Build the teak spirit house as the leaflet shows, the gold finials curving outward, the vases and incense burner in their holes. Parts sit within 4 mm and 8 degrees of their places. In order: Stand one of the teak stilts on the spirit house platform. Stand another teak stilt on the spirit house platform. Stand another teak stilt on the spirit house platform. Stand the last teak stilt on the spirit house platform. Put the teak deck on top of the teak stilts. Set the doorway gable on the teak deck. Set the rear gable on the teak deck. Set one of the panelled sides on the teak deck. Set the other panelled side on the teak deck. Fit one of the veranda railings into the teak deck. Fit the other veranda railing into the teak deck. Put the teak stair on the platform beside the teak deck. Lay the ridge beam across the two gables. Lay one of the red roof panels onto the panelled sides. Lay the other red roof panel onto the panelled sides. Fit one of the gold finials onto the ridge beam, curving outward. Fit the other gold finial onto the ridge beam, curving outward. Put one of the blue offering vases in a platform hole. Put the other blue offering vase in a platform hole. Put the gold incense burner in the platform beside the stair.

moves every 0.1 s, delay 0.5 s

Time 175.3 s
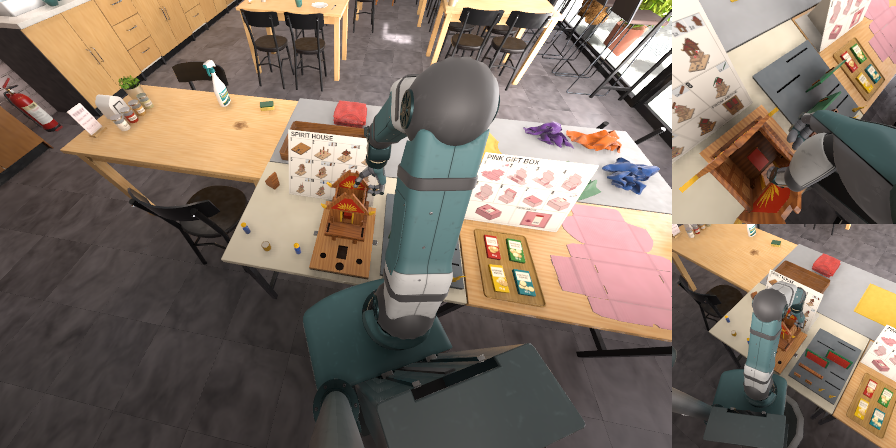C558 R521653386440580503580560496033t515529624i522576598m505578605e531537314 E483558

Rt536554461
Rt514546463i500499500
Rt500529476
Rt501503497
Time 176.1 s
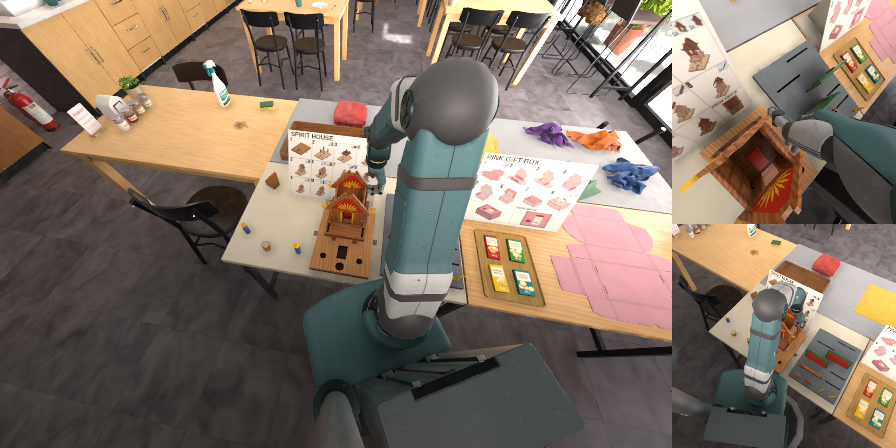C558 R521653386440580503580560496000t568592582i522570600m505573605e531537314 E483558

Rt524471499
Rt508472505
Rt502474506
Rt498470507
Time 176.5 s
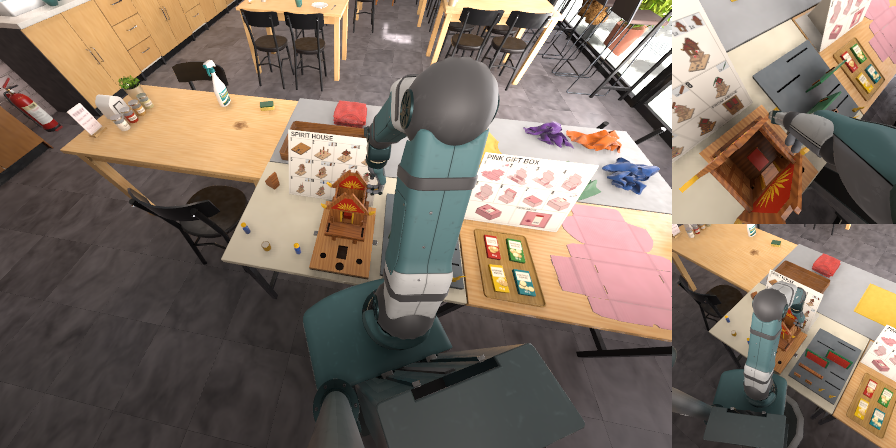C558 R521653386440580503580560496000t571575594i522570599m505573605e531537314 E483558

Rt494469507
Rt491470506
Rt489470503
Rt486477504
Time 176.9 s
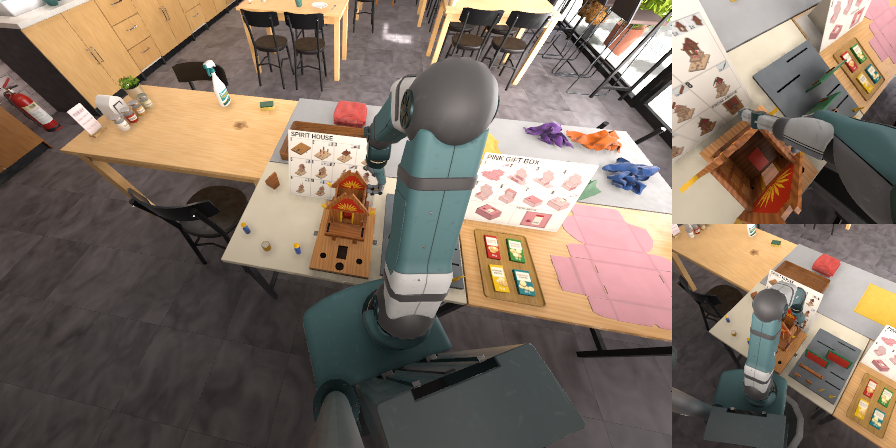C558 R521653386440580503580560496018t592539598i522570599m505573605e531537314 E483558

R500499500t485485505
R500494500500498500500t486493506
R500488499500496500500t483496507
R501477498500493500500t481498508
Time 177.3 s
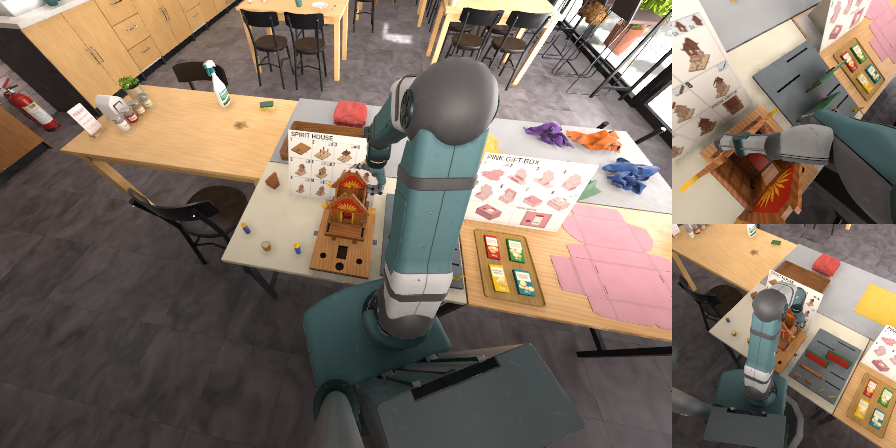C558 R521653386440580503580560496054t584503606i522570599m505573605e531537314 E483558

R502467496500490500500t481498507
R504466491500487500500t480499506
R507471486500486500500t481500504
R510485481500484500500t481501503
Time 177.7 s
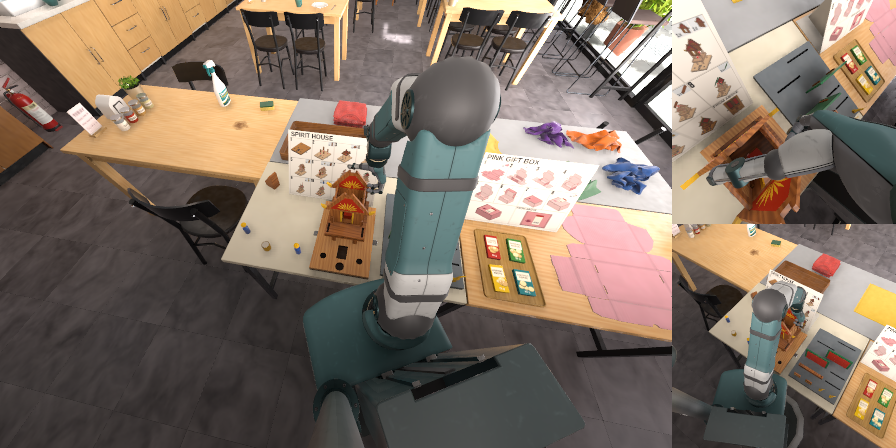C558 R521651385440580501580560499069t565488613i522570599m505573605e531536312 E483558

R513501476500482500500t480502502
R516518472500479500500t481501501
R517530470500477500500
R517537470500476500500
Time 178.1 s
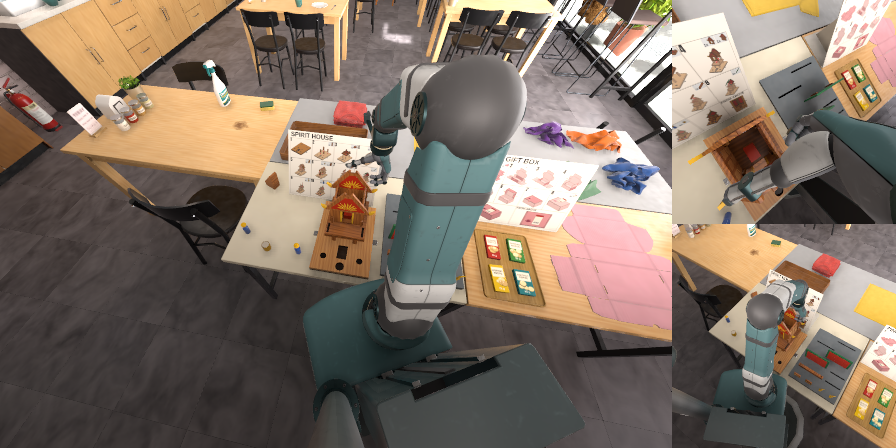C558 R523636380441580489578560516070t537486621i522570599m505573605e532532302 E483558

R517539470500477500500
R517540470501477500500
R517540471501477499500
R517541471501478499500
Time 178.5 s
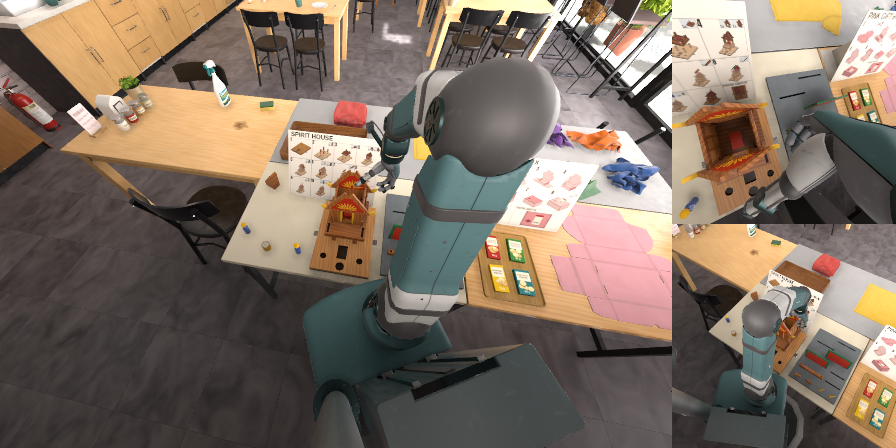C558 R529643369447580473571560537069t518487623i522570599m505573605e534531298 E483558

R517541471501478499500
R517540471500479499500
R518540471500479499500
R518541471501479499500
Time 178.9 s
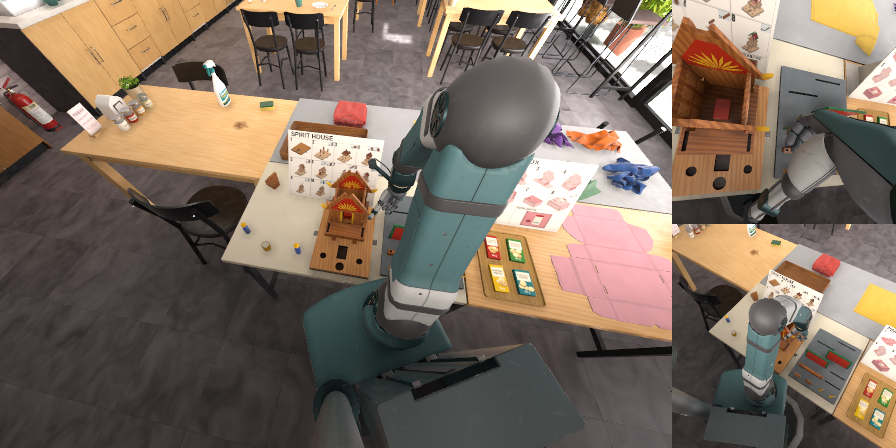C558 R539663354462581455551559562069t516487623i522570599m505573605e537533303 E483558

R517539472501480499500
R515535475501482499500
R513530479500485499500
R509521484500490499500
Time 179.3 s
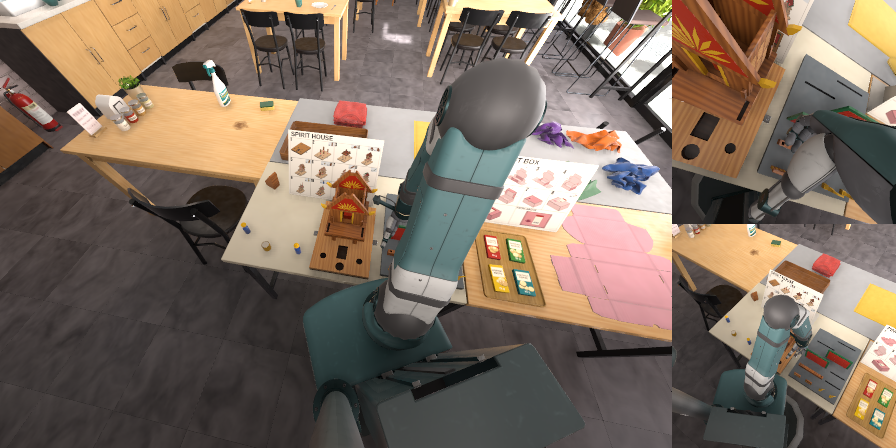C558 R547681340479581446529558576069t516487623i522570599m505572605e543538314 E483558

R506512491501494499500
R503505496
R501501499500499500500
hold
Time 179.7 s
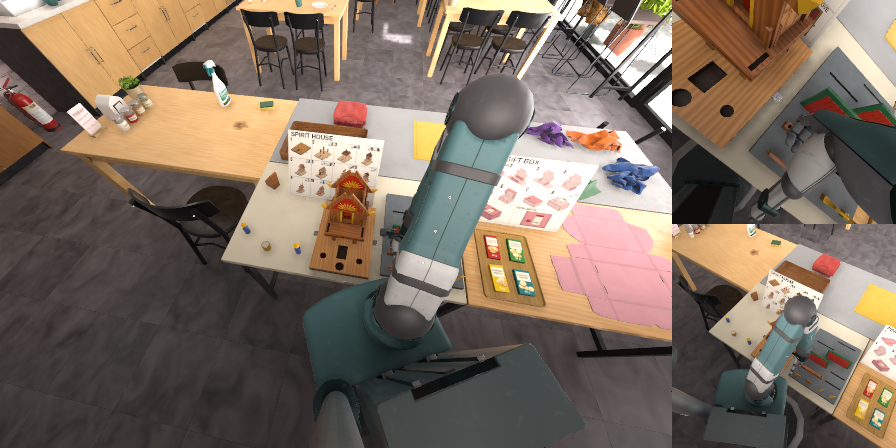C558 R553695331493582443512558581069t516487623i522570599m505572605e553548326 E483558

R500500500
Rt499511502
Rt498523502
Rt498533503
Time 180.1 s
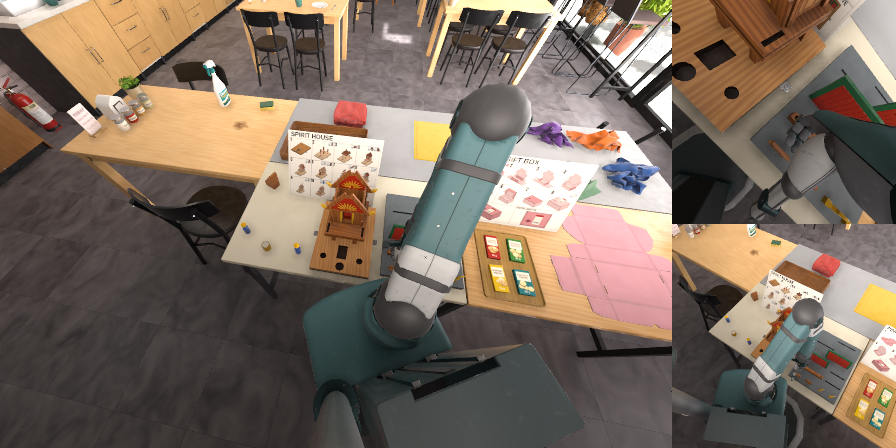C558 R555698328496582443507557582069t516487623i522570599m505572605e556551328 E483558

Rt500531500
Rt501521499
hold
hold
hold
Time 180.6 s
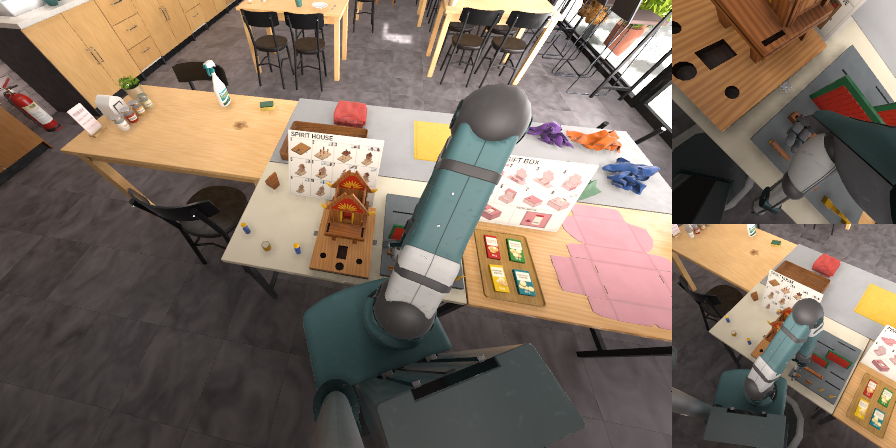C558 R555698328496582443507557582049t514507625i522570599m505572605e556551328 E483558

Rt500501500
hold
hold
R500506500
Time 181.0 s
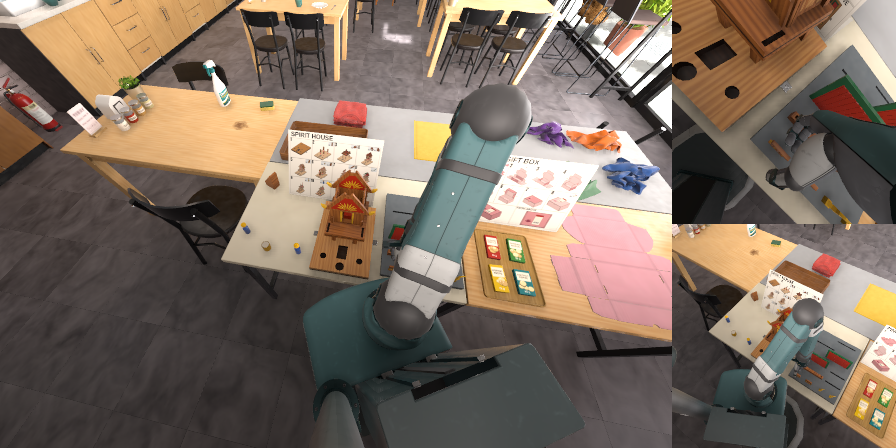C558 R555698328496582443507557582028t515528625i522570599m505572605e556551328 E483558

R500512500
R500518500
R500521499
R500517498
R499511497
R499505498
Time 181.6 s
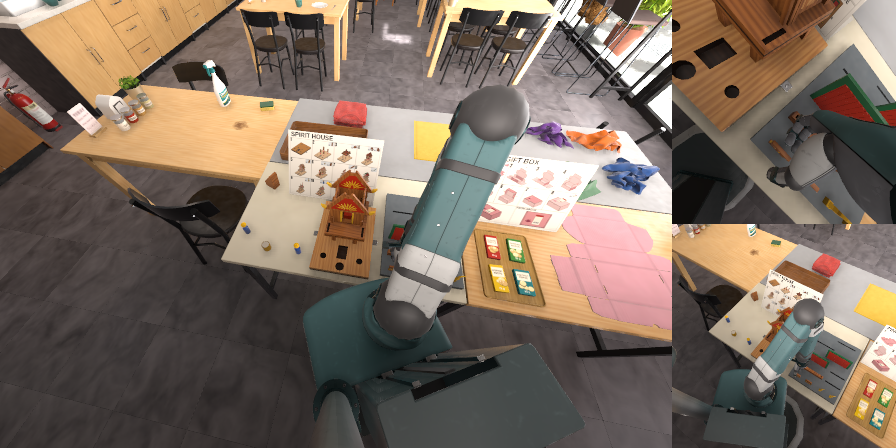C558 R555701328496582443507558581028t515529625i522570599m505573605e557553330 E483558

hold
hold
hold
Rt501516498
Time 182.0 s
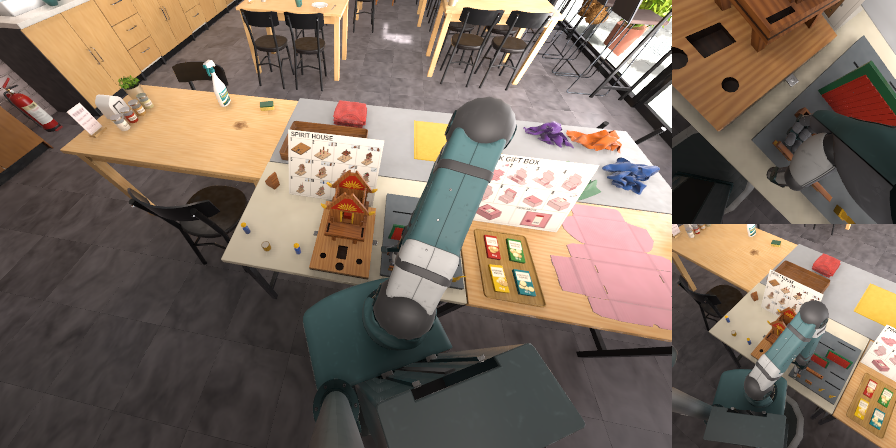C558 R555708327496582443507558581027t515529625i522570599m505572605e559560336 E483558

Rt503524492
Rt504525491
Rt504522490
hold
Rt503513493
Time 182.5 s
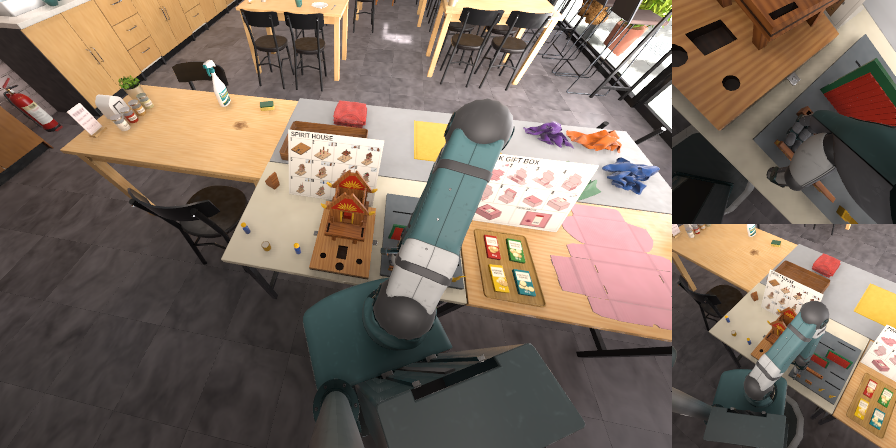C558 R555708328496582443507557582025t515531624i522570599m505572605e559560336 E483558

Rt504517490
Rt504519487
Rt504520485
Rt503521484
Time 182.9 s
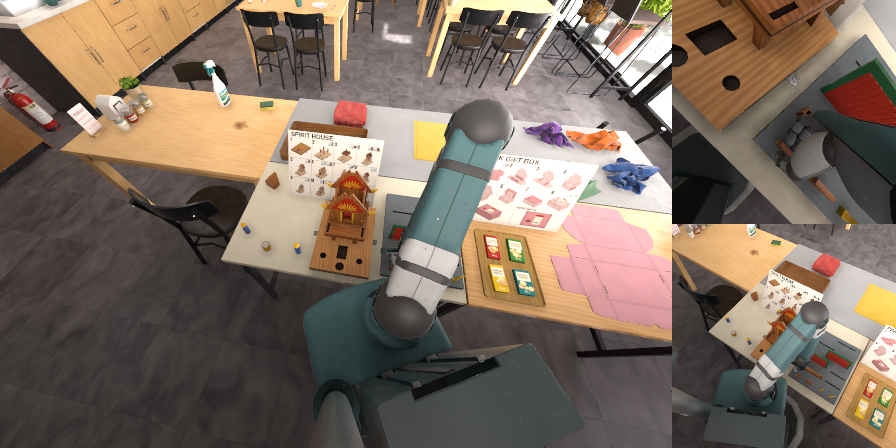C558 R555708328496582443507557582002t519555617i522570599m505573605e559560336 E483558

Rt503521483
hold
hold
R500497501
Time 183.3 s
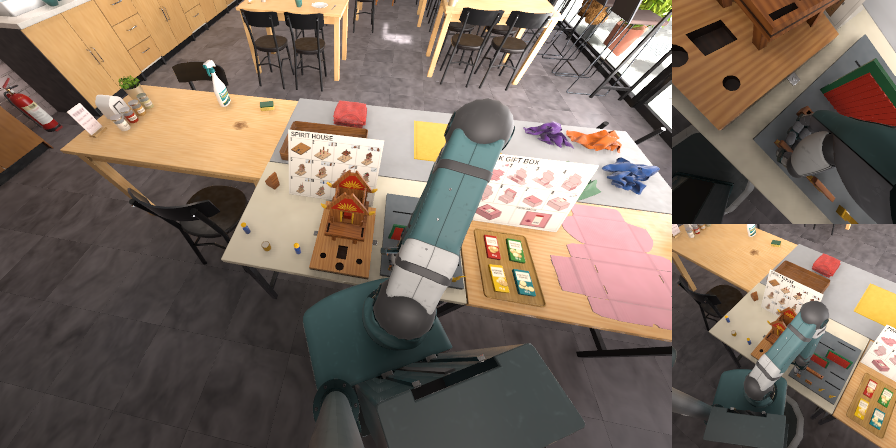C557 R555708328496582443507557582001t519557616i523572599m505574605e559560336 E483558

R500492501
R501487501
R500484500
R500485500
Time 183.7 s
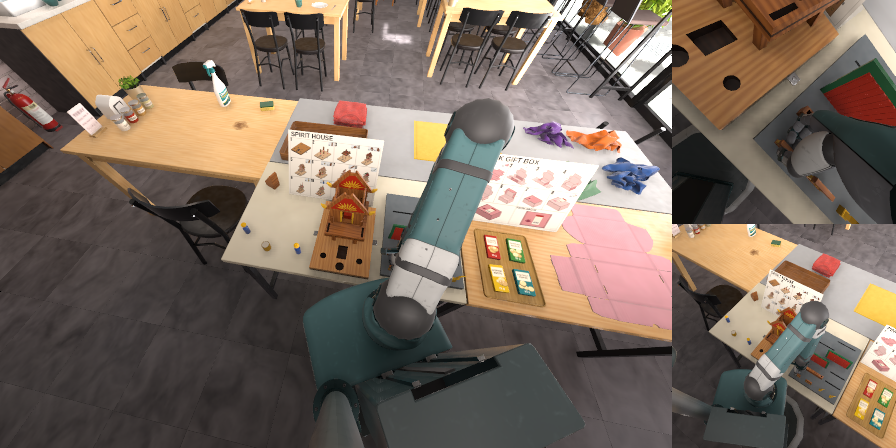C557 R555708327496582443507557582001t519558616i522573599m505575605e559560336 E483558

R500487500
R500491500
R500496500
R500498500
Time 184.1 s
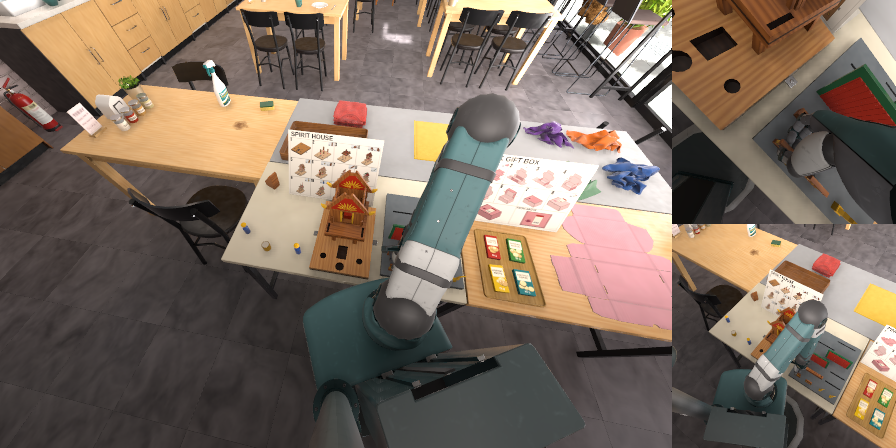C558 R555703328496582443507557582001t519559616i523574599m505575605e558555332 E483558

hold
R500500500
hold
hold
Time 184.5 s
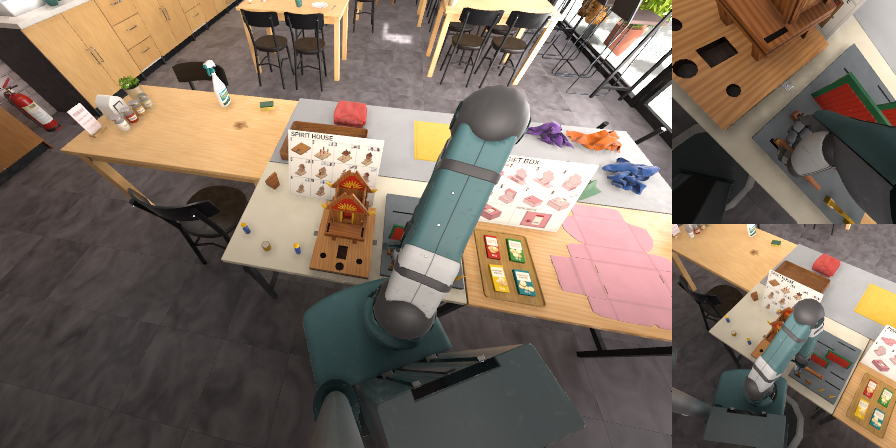C558 R555699328496582443507557582001t519559616i523573599m505575605e556551329 E483558

R496497502500497500500
R491494505500492500500
R483488510500485500500
R475483514500478500500
R468478518499472500500
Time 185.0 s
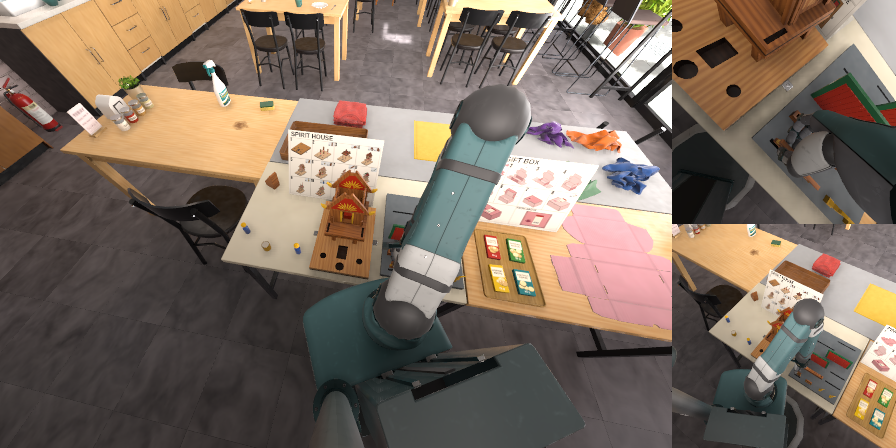C558 R555699327496582443507557582001t519559616i523573599m505575605e556551328 E483558

R464475521499469500500
R462473523500469500500
R461473523500469500500
R461473523499470500500
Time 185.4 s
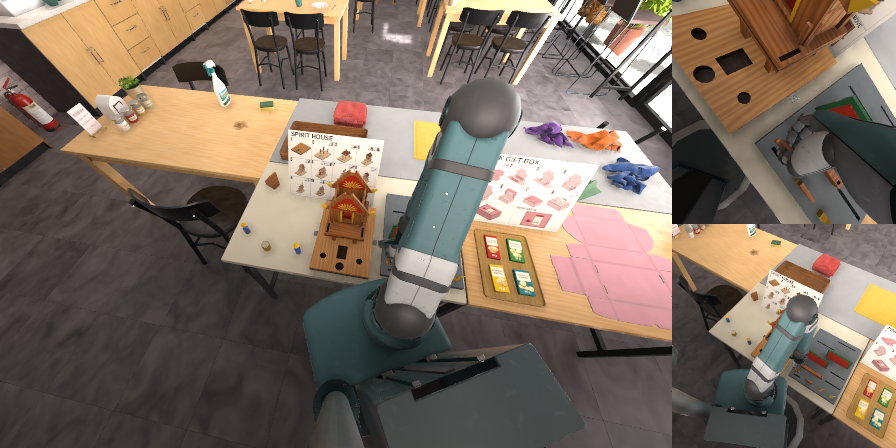C558 R546693332512582444485558580001t519559616i523573599m505575605e547547327 E483558

R461474524499472500500
R461474525499473500500
R460474524499474500500
R459476525500474500500
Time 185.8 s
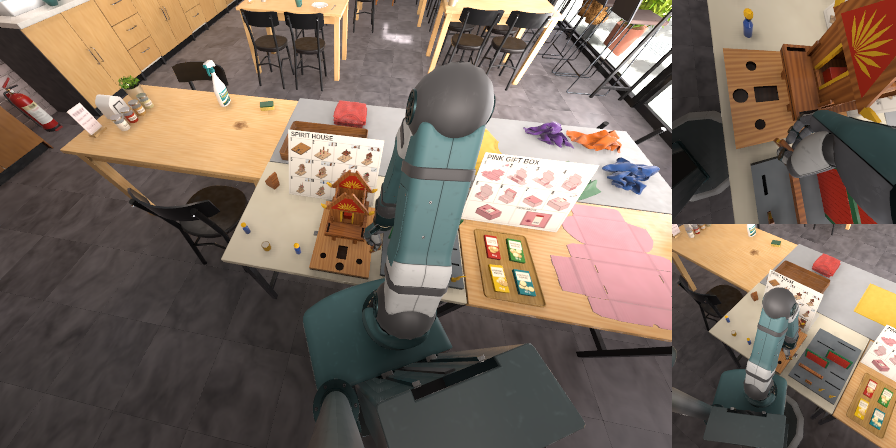C558 R533682342535582454454558567001t519559616i523573599m505575605e532540319 E483558

R459481526500475500500
R462491524500478500500
R467502521500482500500
R475514516500486500500
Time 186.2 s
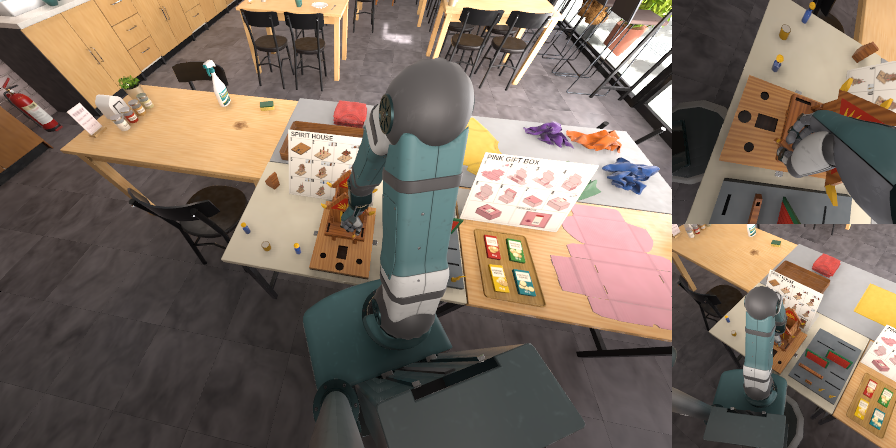C558 R516671352552581471431559542001t519559616i523573599m505575605e523537312 E483558

R483523511500490500500
R492524506500494500500
R497520502500497500500
R499512500
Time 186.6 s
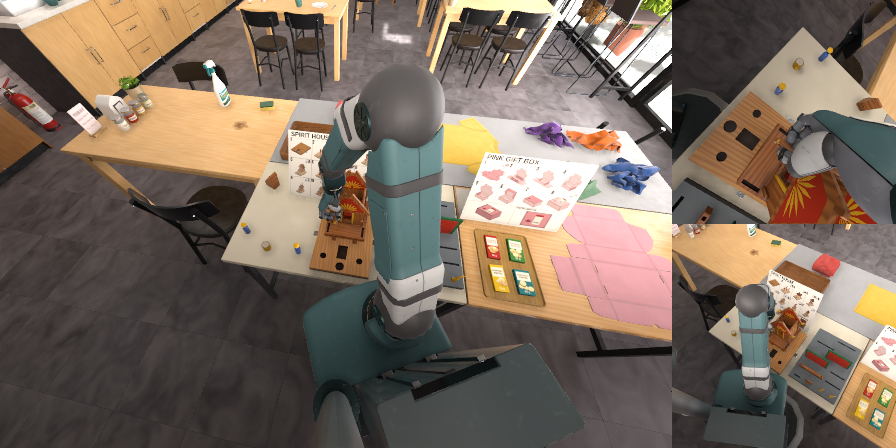C558 R500666363559580490421559516001t519559616i523573599m505575605e515540315 E483558

R500505500
R501502500
R501501500
hold
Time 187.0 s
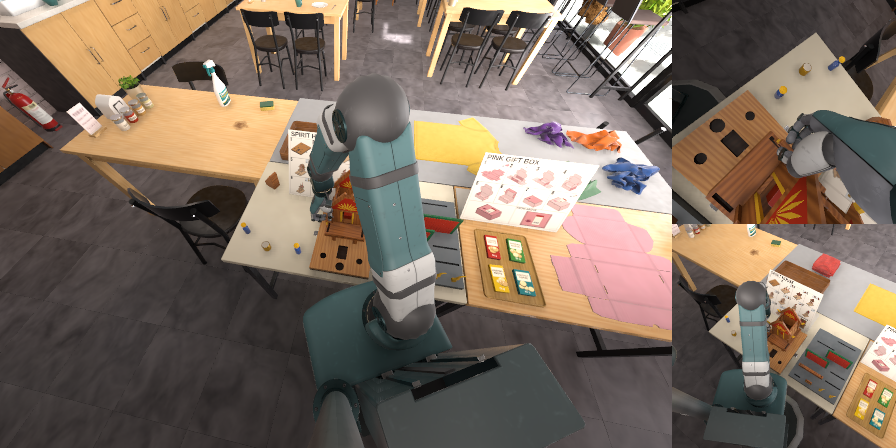C558 R495676366560580496420560507001t519559616i523573599m505575605e510546322 E483558

hold
hold
hold
hold
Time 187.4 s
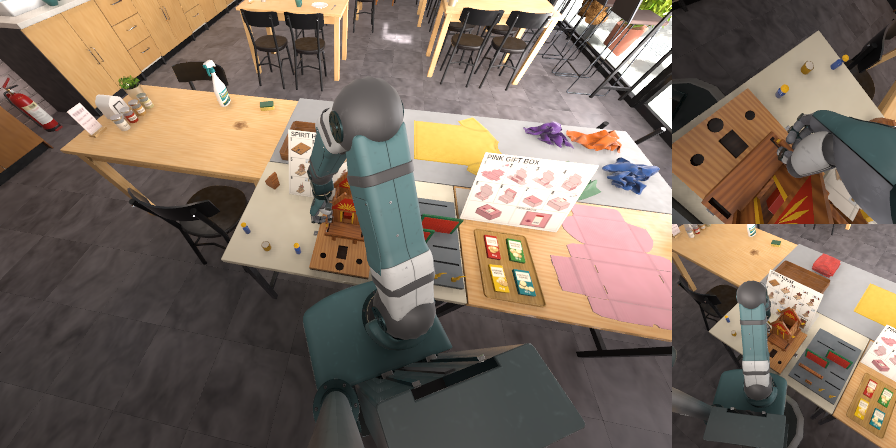C558 R495678367559580496420560507001t519559616i523573599m505575605e510547323 E483558

R500503498504500502500
R501507497508500504500
R502509496510499504500
R502510496509499504500
R501509497506500503500
R500506499502500501500
R500504498
R500503497
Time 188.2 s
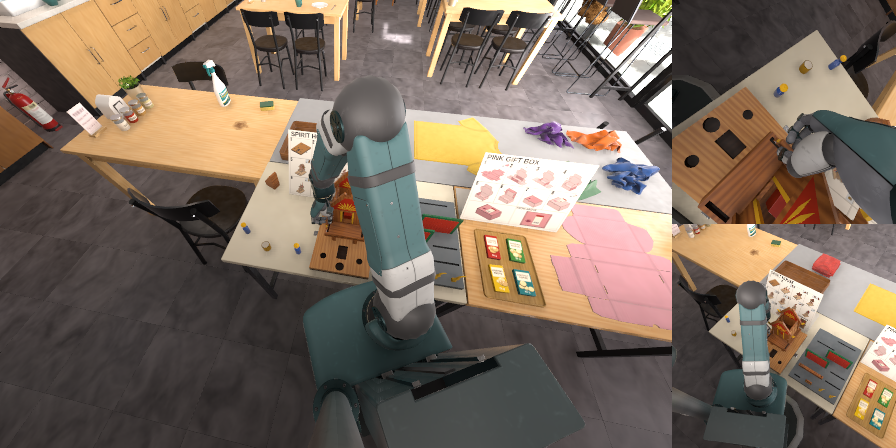C558 R496680366557582502418556512001t519559616i523573599m505575605e510545322 E483558

R500502498498499499500
R499502500496499498500
R499503501495500498500
R500503502495500498500
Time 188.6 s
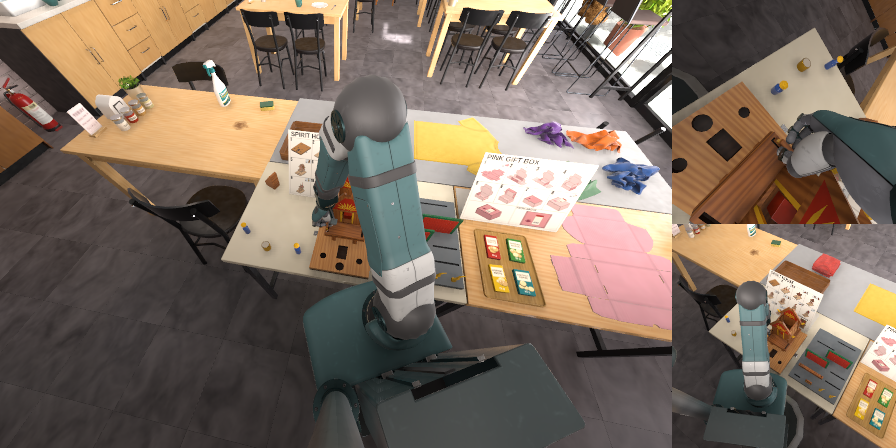C558 R496683365554584508416552515001t519559616i523573599m505575605e510546322 E483558

R500503502494500497500
R500503503494500497500
R500504503495500498500
R500504502495500498500
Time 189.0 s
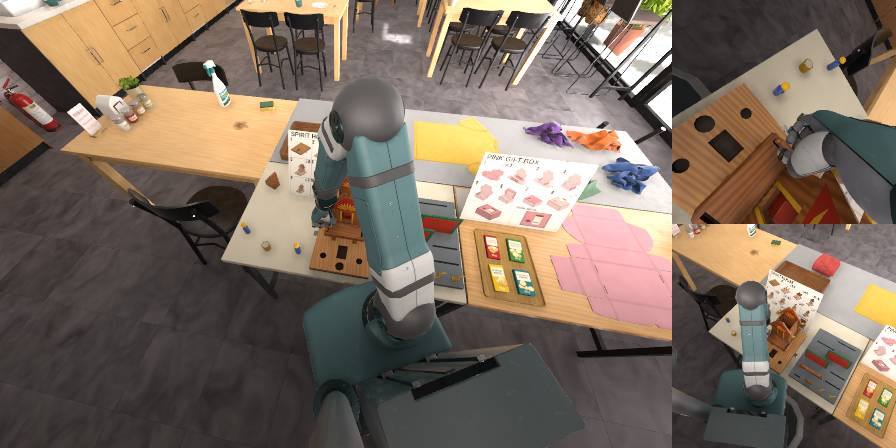C558 R495683365555583505417554513000t519559616i523573599m505575604e509546323 E483558

R500504501
hold
hold
hold
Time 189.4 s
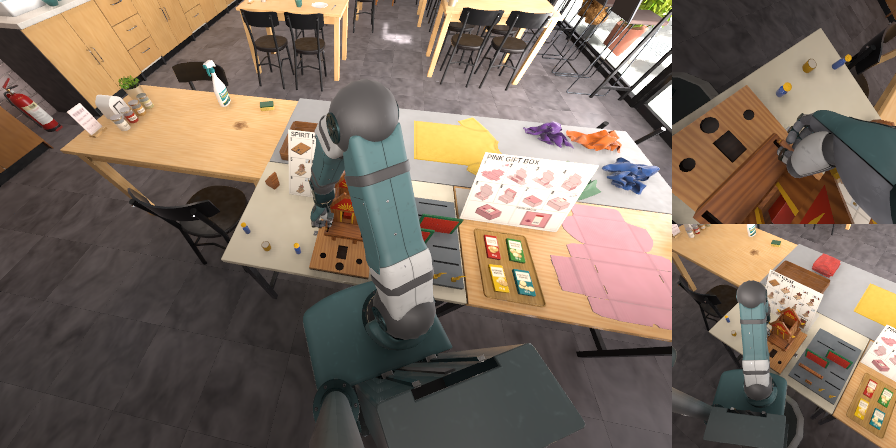C557 R495683366558582500419558509000t519559615i523573598m505575605e508549326 E483558

R501498500
R501494500
R500490500
R498487499
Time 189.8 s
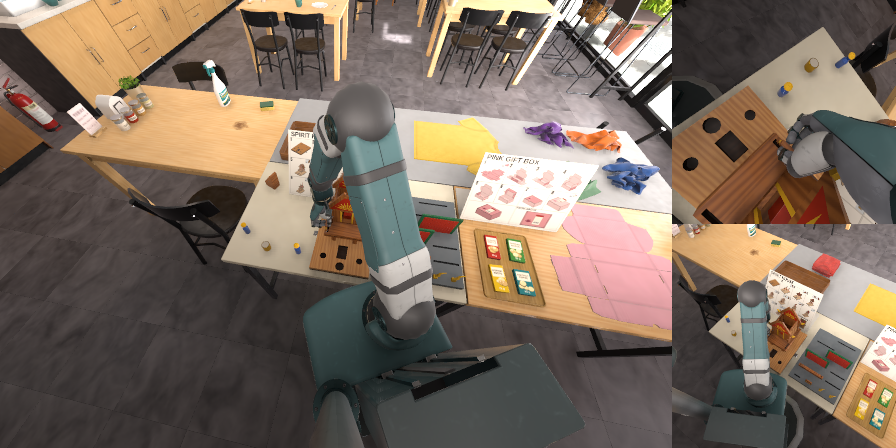C558 R495684366559581497420559507000t519559615i522573598m505575604e508550327 E483558

R489490498500498500500
R479494496500494500500
R469496495500491500500
R464497495500491500500
